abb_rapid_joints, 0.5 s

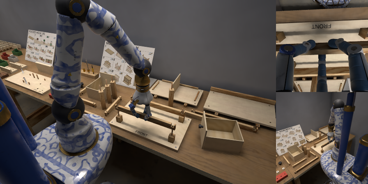R joints 20 12 -13 135 5 35 -94, 321 -162 122, -1 1 -100, 54 84 0, 25, tips 0 -25 147, 23 11 147, -10 6 147. Torso joints 579. Base. Camera -241 -477 697, 71 42 -56, 49 -87 -5
MoveAbsJ [19.8,11.6,-13.1,135.1,4.9,34.6,-94.1], vmax, fine, tool0;
g_MoveTo 25.1;
Set_thumb [0.0,-24.8,146.9];
Set_index [22.5,10.8,146.9];
Set_middle [-10.2,6.0,147.0];
Set_torso [579.2];
Set_base [0.0,0.0,0.0];

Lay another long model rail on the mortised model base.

MoveAbsJ [20.9,15.6,-12.1,136.2,7.0,29.6,-96.1], vmax, fine, tool0;
g_MoveTo 10.4;
Set_thumb [0.0,-23.5,146.3];
Set_index [20.4,12.1,146.7];
Set_middle [-2.1,1.1,142.8];
Set_base [0.1,-0.1,0.0];
